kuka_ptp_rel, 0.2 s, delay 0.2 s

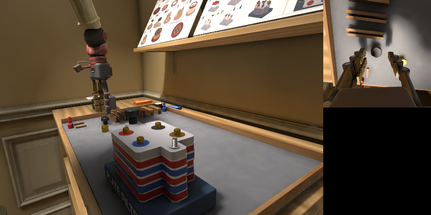R joints -51 46 33 70 -1 31 34, 434 501 79, 0 -1 -100, 31 -95 1, 56. Torso joints 426. Camera 350 -313 252, 38 90 -23, 92 -39 -4

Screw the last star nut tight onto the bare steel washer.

PTP_REL {A1 -0.06, A2 1.05, A3 0.08, A4 -0.67, A5 -0.01, A6 -0.46, A7 0.07}
